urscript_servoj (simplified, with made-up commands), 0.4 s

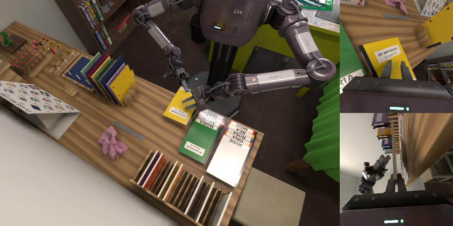R joints 19 66 -90 119 50 13 -50, 399 -103 52, 76 64 5, 4 3 -100, 7. L joints 84 37 -96 106 -34 -2 -56, 505 -65 101, 23 -70 -67, -57 -66 49, 24. Torso joints 623. Base. Camera 929 99 950, -37 -23 -90, -40 92 -8
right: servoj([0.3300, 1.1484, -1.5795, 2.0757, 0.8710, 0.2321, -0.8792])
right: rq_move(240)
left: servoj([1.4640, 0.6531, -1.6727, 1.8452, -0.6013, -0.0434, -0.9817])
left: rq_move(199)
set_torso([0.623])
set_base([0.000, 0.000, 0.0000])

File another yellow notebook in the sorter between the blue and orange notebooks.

right: servoj([0.3672, 1.1399, -1.5313, 2.0300, 0.8971, 0.4092, -0.8026])
right: rq_move(255)
left: servoj([1.5918, 0.7575, -1.5873, 1.7716, -0.7266, 0.2552, -0.8940])
set_base([0.000, 0.000, 0.0001])
